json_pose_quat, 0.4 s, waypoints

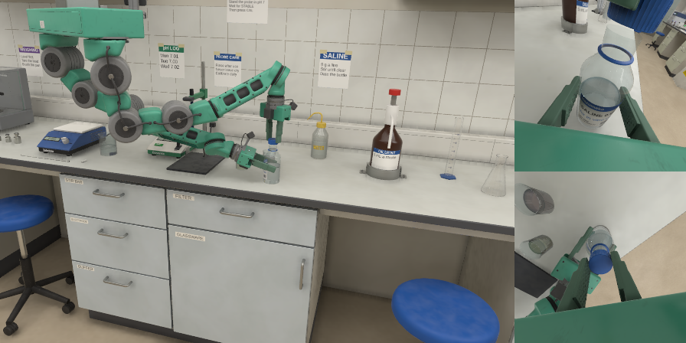R 502 -453 161, 0 1 -100, 9 -100 -1, 35. L 508 -459 63, 65 -69 -31, -73 -69 0, 62. Base. Camera -498 -1484 563, 63 70 -34, 75 -66 3
{"right": {"position": [0.502, -0.453, 0.161], "rotation": [0.003, -0.999, -0.047, 0.001], "gripper": 0.035}, "left": {"position": [0.508, -0.459, 0.063], "rotation": [0.231, 0.745, -0.320, 0.538], "gripper": 0.062}, "base": [0.000, 0.000, 0.000]}

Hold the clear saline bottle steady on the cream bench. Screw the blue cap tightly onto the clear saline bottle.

{"right": {"position": [0.503, -0.452, 0.142], "rotation": [0.003, -0.999, -0.038, 0.001], "gripper": 0.000}, "left": {"position": [0.507, -0.459, 0.062], "rotation": [0.230, 0.746, -0.321, 0.536], "gripper": 0.054}}
